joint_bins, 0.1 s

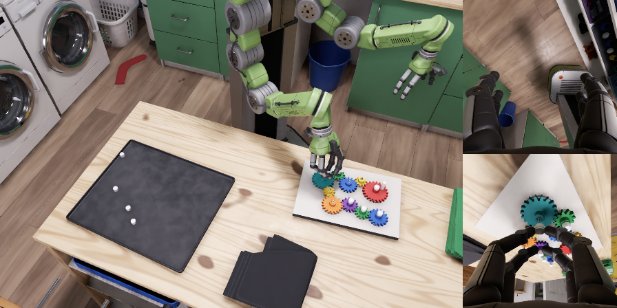R joints -3 -7 36 101 128 137 38, 527 -174 88, 39 2 -92, -5 100 0, 13, tips 18 -14 146, 18 15 146, -18 10 145, -18 -10 145. L joints 26 -34 89 63 71 -161 136, 398 350 97, 0 0 -100, 0 -100 0, 126, tips 18 74 147, 18 -74 147, -18 -74 147, -18 74 147. Torso joints 641. Base. Camera 1037 -808 1148, -55 30 -78, 52 85 -4

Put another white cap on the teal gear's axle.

128 128 128 128 128 127 128 0 128 128 128 128 128 128 128 128 128 128 128 128 128 128 128 128 128 128 128 255 128 128 128 128 128 128 128 128 128 128 128 128 128 128 128 128
